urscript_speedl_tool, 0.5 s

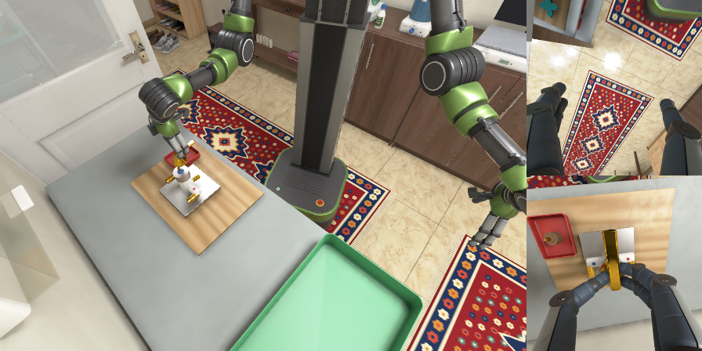R -308 613 563, 8 99 -7, 72 -11 -69, 10, tips 0 -13 144, 12 13 146, -12 15 146. L 567 688 329, 0 100 0, 41 0 91, 126, tips 0 75 145, 12 -74 147, -12 -74 147. Base. Camera 828, -4 80 60, 100 5 0

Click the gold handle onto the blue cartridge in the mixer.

speedl(in_tool([-0.013, 0.000, 0.016, 0.00, -0.01, -0.02]), a=5) # right
rq_move(255) # right
set_thumb([0.000, 0.000, 0.000]) # right
set_index([0.000, 0.000, 0.000]) # right
set_middle([0.000, 0.000, 0.000]) # right
speedl(in_tool([0.000, 0.000, 0.000, 0.00, 0.00, 0.00]), a=5) # left
rq_move(0) # left
set_thumb([0.000, 0.000, 0.000]) # left
set_index([0.000, 0.000, 0.000]) # left
set_middle([0.000, 0.000, 0.000]) # left
set_base([0.000, 0.000, 0.000])
